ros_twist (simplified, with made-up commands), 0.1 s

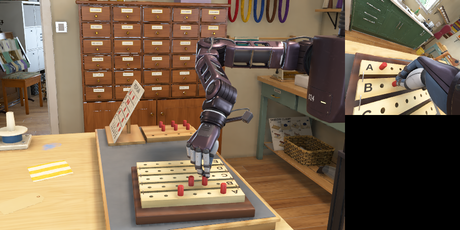R 463 113 109, 1 0 -100, 65 76 1, 0, tips 13 36 105, 20 43 105, 5 40 104, -8 34 50, -18 34 46. Base. Camera 683 906 480, -16 -95 -27, -99 16 2

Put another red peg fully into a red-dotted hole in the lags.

twist: {linear: {x: 0.006, y: -0.018, z: 0.091}, angular: {x: 0.01, y: 0.02, z: -0.04}}
gripper: {position: 0.000}
thumb: {thumb_x: 0.000, thumb_y: 0.000, thumb_z: 0.000}
index: {index_x: 0.000, index_y: 0.000, index_z: 0.000}
middle: {middle_x: 0.000, middle_y: 0.000, middle_z: 0.000}
ring: {ring_x: 0.000, ring_y: 0.000, ring_z: 0.000}
little: {little_x: 0.000, little_y: 0.000, little_z: 0.000}
cmd_vel: {linear: {x: 0.000, y: 0.000}, angular: {z: 0.00}}
